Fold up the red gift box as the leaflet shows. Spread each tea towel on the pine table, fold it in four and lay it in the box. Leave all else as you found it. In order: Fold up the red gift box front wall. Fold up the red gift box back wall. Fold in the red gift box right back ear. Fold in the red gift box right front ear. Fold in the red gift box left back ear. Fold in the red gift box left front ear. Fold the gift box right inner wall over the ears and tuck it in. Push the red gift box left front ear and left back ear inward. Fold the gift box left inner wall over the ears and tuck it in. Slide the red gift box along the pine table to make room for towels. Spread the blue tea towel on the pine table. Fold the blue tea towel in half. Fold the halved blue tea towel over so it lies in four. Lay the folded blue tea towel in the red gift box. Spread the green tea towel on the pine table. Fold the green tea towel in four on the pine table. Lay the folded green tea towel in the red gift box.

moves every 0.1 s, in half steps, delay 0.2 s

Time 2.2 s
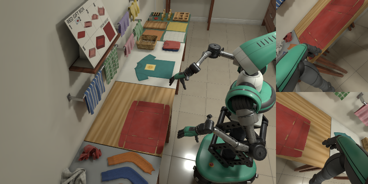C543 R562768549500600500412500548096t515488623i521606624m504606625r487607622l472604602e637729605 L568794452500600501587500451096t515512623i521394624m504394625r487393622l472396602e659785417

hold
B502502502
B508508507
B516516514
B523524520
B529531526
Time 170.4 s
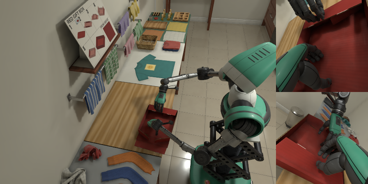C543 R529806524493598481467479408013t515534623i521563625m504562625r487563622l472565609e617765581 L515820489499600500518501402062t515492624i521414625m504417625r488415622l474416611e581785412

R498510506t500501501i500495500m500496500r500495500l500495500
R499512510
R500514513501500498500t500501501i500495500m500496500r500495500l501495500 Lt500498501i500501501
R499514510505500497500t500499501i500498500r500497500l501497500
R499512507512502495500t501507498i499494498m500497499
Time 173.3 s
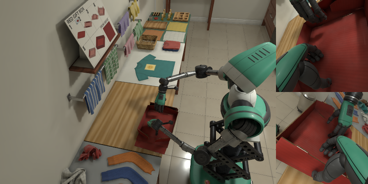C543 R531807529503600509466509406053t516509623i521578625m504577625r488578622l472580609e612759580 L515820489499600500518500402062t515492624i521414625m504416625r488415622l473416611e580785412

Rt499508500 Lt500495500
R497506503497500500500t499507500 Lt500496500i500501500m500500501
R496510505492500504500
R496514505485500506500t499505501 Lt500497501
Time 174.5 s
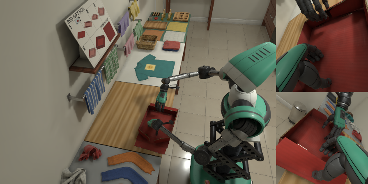C543 R532810531493599485465484408059t515503625i521578625m504577625r488578622l472580609e620765583 L515820489498600500518500402062t514492624i521414625m503416625r488415622l473416610e581785412

R491528482494498500500t498530498 Lt501493501i500502501
R491526482497498500500t498534497 Lt501494501m501500501
Rt498537497 Lt501495501i500501501
Rt499537496 Lt502495500
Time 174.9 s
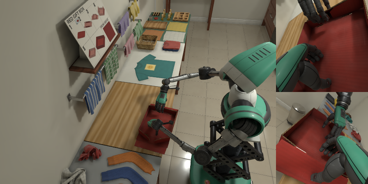C543 R532812531493599484465483408063t515500624i521578625m504577625r488578622l472580609e620766582 L515820489498600500518500402062t514493624i520415625m503417625r488415622l473415610e581785412

Rt500538496 Lt502490500i501500500
Rt500539496 Lt502487500i501501500m500501500l499498499
R491516482t501540495 Ll499498499
Rt501541494 Lt502489500
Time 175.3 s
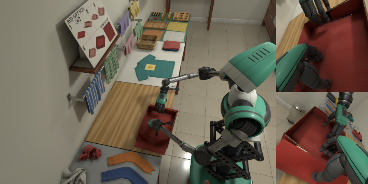C543 R532813531494599485465484408059t514503624i521578625m504577625r488578622l472580609e620766582 L515820488498600501518501402062t513494624i520417625m504418625r488415622l473415610e581785412

Lt502490500i501500500m500499500
hold
Lt502492500i502497501
Rt502537493 Lt502493500i502496501
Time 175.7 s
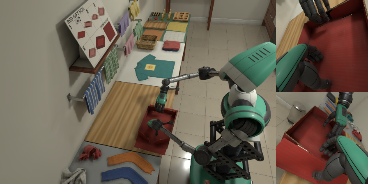C543 R532813531494599485465484408054t513508625i521578625m504577625r488578622l472580609e620766582 L515820488498600500518501402060t513494624i519419625m504419625r488415622l473417611e581785412

R493514484t502519498i500498500m500499500r500499500l500499500
R495512490t502512499 Lt502494501i502495501
R497508497494496500500t502509500
R498502509496496499500t502508500l500499500 Lm500498501
R500494516t502507500 Lt502495500
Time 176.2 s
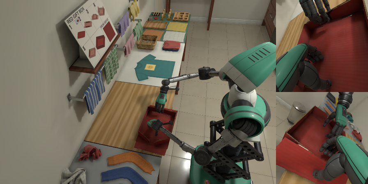C543 R532813531494599485466483407053t513508624i521576625m504576625r488577622l472579609e620766582 L515820488498600501518501402061t513494624i519420625m504417625r488415622l473417611e581785412

R500484518t501506500 Lt502494500m500499500
R501476517494498500500t501505500i500498500m500498500r500496500l500496500 Lt502492500i501497500
R501470514493498502500t501507500i500496500r500494500l500494500 L504532498t502493500i501496500
R499470510492500504500t501507499i500495499m500496499r500493500l500493500 Lt502494500
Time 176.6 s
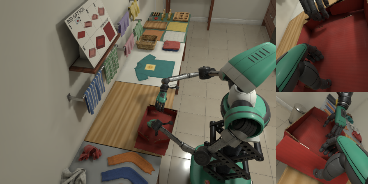C543 R532810534494598483467482407048t514513624i521576625m504576625r488577622l472578609e621765584 L515820488498600501518501402061t513494624i520419625m504417625r488415622l473417611e581785412

R499472507490500502500t500502500i500502500m500501500r500503500l500503500
R499474507487500502500e508492509 Li501496501
R498476506487500502500 Lt501495501
R498480506489500504500
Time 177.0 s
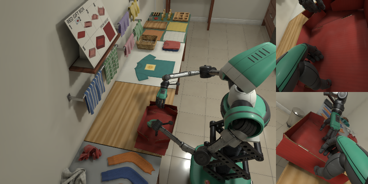C543 R533803535492597477469476408040t515519624i521573625m504574625r488573622l472575609e623764586 L515820488499600500518501402061t514494624i520419625m504416625r488415622l473417611e581785412

R498488506489500504500 Li501495501
R498496506486500504500
R498500509486500504500 Lt502493500i501496500
R499502510487500502500 Lt502491500i501497500m500501500
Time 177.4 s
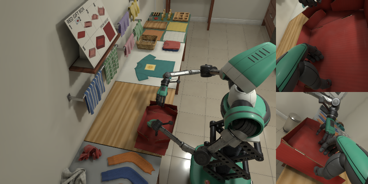C543 R533799536489594469469467411043t515518624i521576625m504576625r488577622l472578609e625764587 L515820488499600500518501402061t514494624i520419625m504416625r488415622l473417611e581785412

R501502511489500504500 Lt502490499i501498500
R501504511489500504500 Lt502490500i501498501
R501504514487500502500 Lt502492500i501497501
R501504514487500502500 Lt501493501i501496501
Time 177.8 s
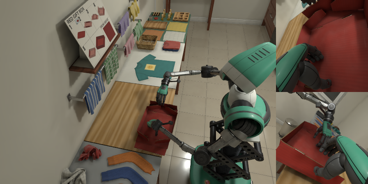C543 R534799538486591461470458414043t515518624i521576625m504576625r488577622l472578609e627766587 L515820488499600500518501402061t514494624i520419625m504416625r488415622l473416611e581785412

R501504514489500504500 Lt501494500
R501502514488500505500 Lm500499500
R501504514486500504500 Lt501495500
R500506513487500502500 Li501495500
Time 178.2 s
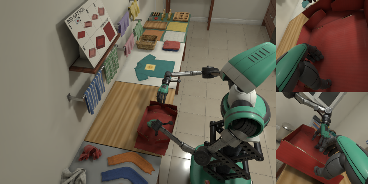C543 R535799540483587453472450418043t515518624i521576625m504576625r488577622l472578609e629768587 L515820488499600501518501402061t514494624i520419625m504417625r488415622l473416611e581785412

R500508513489500504500
R500508513489500504500
R501510511487500502500 Lt501496501
R501512511487500502500 Lm500500501
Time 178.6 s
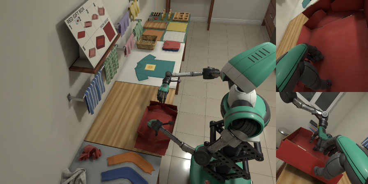C543 R535799543480581445473442423043t515518624i521576625m504576625r488577622l472578609e630770586 L515820488499600500518501402062t514494624i520419625m504416625r488415622l473416611e581785412

R501514511489500504500 Li501495501
R501516511489500504500
R499516510489500504500 Li501495501
R498514509490500502500 Lt502494500i501496500
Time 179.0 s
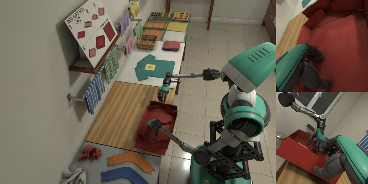C543 R536801545478576439475435428043t515518624i521576625m504576625r488577622l472578609e631773584 L515820488499600500518500402061t514494624i520419625m504417625r488415622l473416611e581785412

R498512506493500502500 Lt502493500
R498510506494500500500
Lt502494500
Li501496501
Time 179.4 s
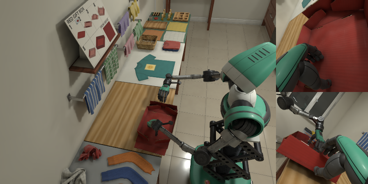C543 R537803546477571434477430433043t515518624i521576625m504576625r488577622l472578609e630775582 L515820488498600500518501402061t514494624i520419625m504416625r488415622l473416611e581785412

hold
Lt501495501
hold
Li501495500
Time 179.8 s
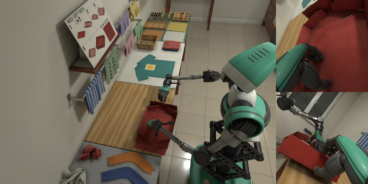C543 R537804546477571433477429433043t515518624i521576625m504576625r488577622l472578609e630775582 L515820488498600501518501402062t514494624i520419625m504416625r488415622l473416611e581785412

R493504502
Lt502494500i501496500
R493504502 Lt502492500i501497501
Lt502490500i501498501m500501500
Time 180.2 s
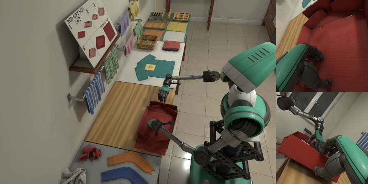C543 R536804546477571433477429433043t515518624i521576625m504576625r488577622l472578609e630775582 L515820488498600500518500402062t513494624i520418625m504417625r488415622l473416611e580785412

Lt502491500
Lt502492500i501497500
Lt502494500m500499500
R499506507 Li501497500
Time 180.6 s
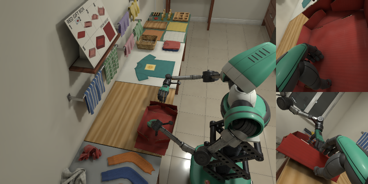C543 R536804546477571433477429433043t515518624i521576625m504576625r488577622l472578609e629775582 L515820488499600501518501402061t514494624i520418625m504417625r488415622l473415610e581785412

R501512508 L504532501t501495501l500498499
R502516510 Li501496501
R500518506
R496520502
R492518494 Lt502491500i501498501m500500501
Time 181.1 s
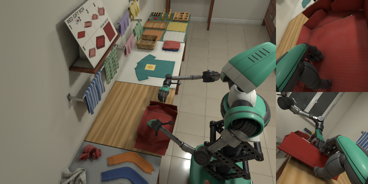C543 R537806548477571433477429433043t515518624i521576625m504576625r488577622l472578609e630775582 L515820488499600500518500402062t514494624i520419625m504417625r488415622l474417611e580785412

R492514488 Lt502486499i501500500m500502500
R490508484 Lt502485499
R490506481 Lt502486499
R488504480e496498499 Lt502489500i501499500m500501500
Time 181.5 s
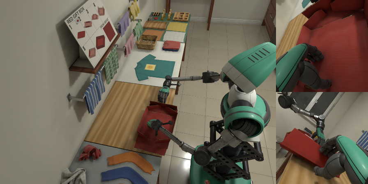C543 R536809546477571433476429433043t515518624i521576625m504576625r488577622l472578609e629776580 L515820488499600501518501402062t514494624i520419625m504416625r488415622l474417611e581785412

R488504480 Lt502492500i501498500
R488502480 Lt502493501i501497501
R490504478503500500500 Lt501494501m500500501
R490504478 Lt501495501
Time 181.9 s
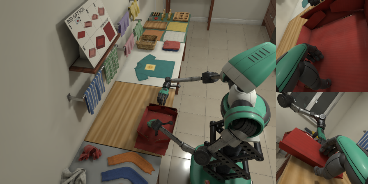C543 R535809542477571433477429433043t515518624i521576625m504576625r488577622l472578609e628776580 L515820488498600500518500402061t514493624i520418624m504416624r488415622l474417611e580785412

R488506480504500498500
R488508480m501500500 Lt501496500i501496500
R488506480504500498500m501500500
R490508481505500497500
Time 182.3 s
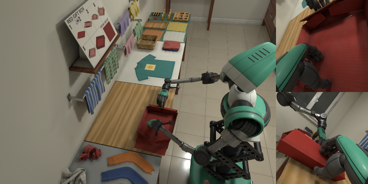C543 R533809537477572435476431432043t515518624i521576625m504576625r488577622l472578609e627777579 L515820488498600500518501402060t514493624i520419625m504417625r488415622l474417611e580785412

R492508485508500496500
R492508488508500496500
R492506488507500498500m500500501
R492506488505500497500
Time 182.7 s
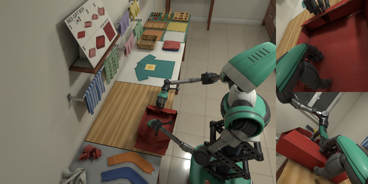C543 R532810534478575438475434429043t515518624i521576625m504576625r488577622l472578609e626777578 L515820488498600500518501402061t514494624i520419625m504417625r488415622l474417611e581785412

R492506488507500495500m500500501
R491506489508500496500
R492506491508500496500
R492506494507500498500
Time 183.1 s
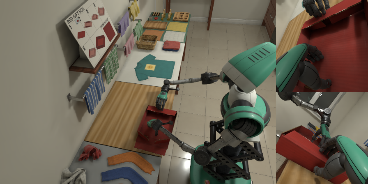C543 R531810531480578441474438426043t515518624i521576625m504576625r488577622l472578609e625776578 L515820488498600500518501402061t514494624i520419625m504417625r488415622l474417611e581785412

R495506496
R496504499501500498500m499500500
hold
R496504502
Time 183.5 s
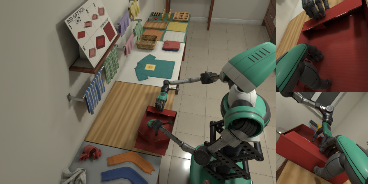C543 R531811530480581444474441424043t515518624i521576625m504576625r488577622l472578609e625776578 L515820488498600500518501402061t514493624i520419625m504417625r488415622l474417611e581785412

hold
R494504500501500498500
R494504498504500498500
R492504494507500498500
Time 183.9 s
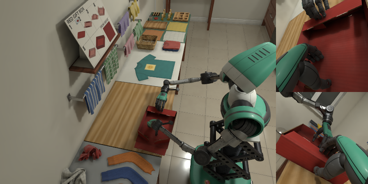C543 R531811530480581444474441424043t515518624i521576625m504576625r488577622l472578609e625776578 L515820488498600500518501402061t514493624i520419625m504417625r488415622l474417611e581785412

R494504492508500496500m500499501
R495506493507500495500
R495506493507500495500m501499501
R494504495508500496500
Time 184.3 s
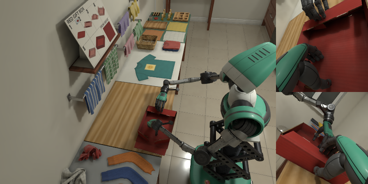C543 R530811529481583448473445421043t515518624i521576625m503576625r488577622l472578609e624775579 L515820488498600500518501402061t514493624i520419625m504417625r488415622l474417611e581785412

R494504495508500496500
R494504495507500495500
R494506495508500496500
R494506495508500496500m500500499
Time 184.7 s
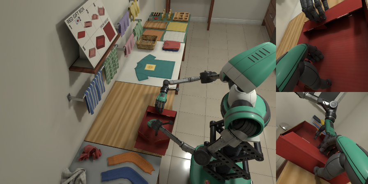C543 R530811528483586453472450418044t515517625i521576625m504575626r488577622l472578609e623773579 L515820488498600500518501402061t514494624i520419625m504417625r488415622l474417611e581785412

R495508496508500496500
R495508496507500495500t500502500e493490505
R494508495507500495500
R494510495507500495500m499500501
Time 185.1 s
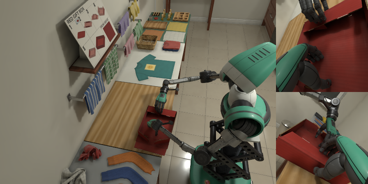C543 R530811528484589457471455416044t515516625i521576625m504576624r488577622l472578609e623772580 L515820488498600500518501402061t513494624i520419625m504417625r488415622l474417611e581785412

R494510495508498496500t500503500m499501502
R495510496508498496500t500504499
R495512496508500496500
R495512496507500495500
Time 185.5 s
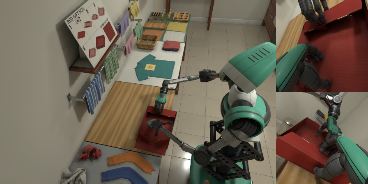C543 R529811527486591462471459414045t515516625i521576625m504576625r488577622l472578609e621770580 L515820488498600500518501402061t513493624i520419625m504417625r488415622l474417611e581785412

R495510496507500495500
R495510496505500497500t500503500
R495510496504500498500
R497508497503500497500
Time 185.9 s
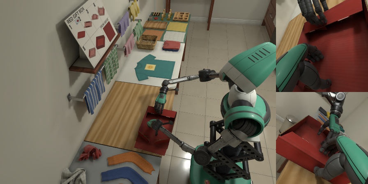C543 R529812527488593466469464412044t515517624i521576625m504577625r488577622l472578609e621770580 L515820488498600500518501402061t513494624i520419625m504417625r488415622l474417611e581785412

Rt500504500m500499501
R496510499
hold
hold
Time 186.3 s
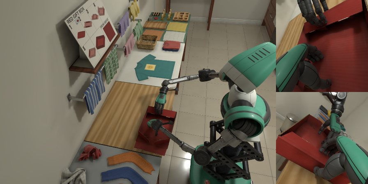C543 R529812526488594467469465411044t515517624i521576625m504577626r488577622l472578609e620769580 L515820488498600500518501402061t513493624i520419625m504417625r488415622l474417611e581785412

R497508500497500500500
R499506502492500501500m501498500
R497506503487500502500
R497504503487500502500
R497502503489500504500m500497499
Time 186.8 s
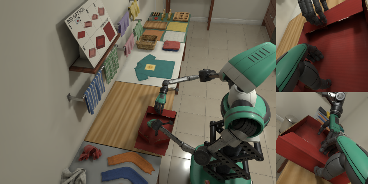C543 R529812527487592463470460413044t515518624i521576625m504577626r488577622l472578609e622771580 L515820488498600500518501402061t513494624i520419625m504417625r488415622l474417611e581785412

R497502503489500504500
R497502503490500502500
hold
hold
